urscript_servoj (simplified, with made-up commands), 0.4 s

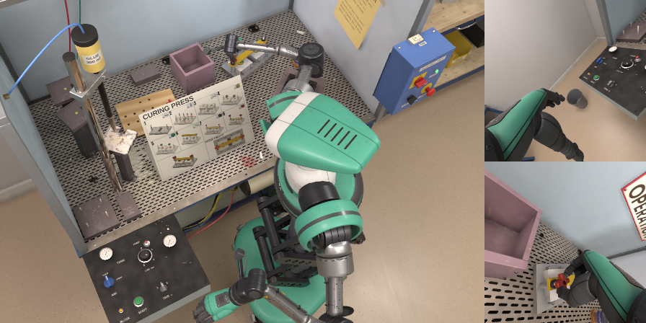R joints 105 132 -107 98 44 -74 68, 91 -758 112, -21 2 -98, -10 -100 0, 6, tips 15 32 124, 16 61 125, 7 45 63, -10 43 56, -22 42 51. L joints 12 54 18 137 56 -99 29, 410 314 254, 0 0 -100, -100 0 0, 96, tips 15 12 123, 21 -106 124, 4 -106 125, -13 -107 122, -28 -104 102. Torso joints 245. Base. Camera 490 709 1758, -16 -49 -86, -97 25 4
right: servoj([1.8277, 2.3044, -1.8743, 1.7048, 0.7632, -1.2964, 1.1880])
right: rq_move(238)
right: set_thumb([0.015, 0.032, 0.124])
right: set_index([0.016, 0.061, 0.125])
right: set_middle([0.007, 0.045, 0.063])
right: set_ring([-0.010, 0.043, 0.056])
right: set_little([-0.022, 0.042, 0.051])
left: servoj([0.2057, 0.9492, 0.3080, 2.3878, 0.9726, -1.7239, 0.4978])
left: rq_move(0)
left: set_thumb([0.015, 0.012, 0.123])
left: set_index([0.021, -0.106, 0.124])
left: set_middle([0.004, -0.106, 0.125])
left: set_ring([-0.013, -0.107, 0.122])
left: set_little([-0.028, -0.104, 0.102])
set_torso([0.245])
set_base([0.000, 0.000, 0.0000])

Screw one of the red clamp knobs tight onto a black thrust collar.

right: servoj([1.8293, 2.3015, -1.8886, 1.6997, 0.7591, -1.2857, 1.1964])
right: rq_move(255)
right: set_thumb([0.016, 0.047, 0.119])
right: set_index([0.018, 0.047, 0.120])
right: set_middle([0.006, 0.045, 0.063])
right: set_ring([-0.010, 0.044, 0.055])
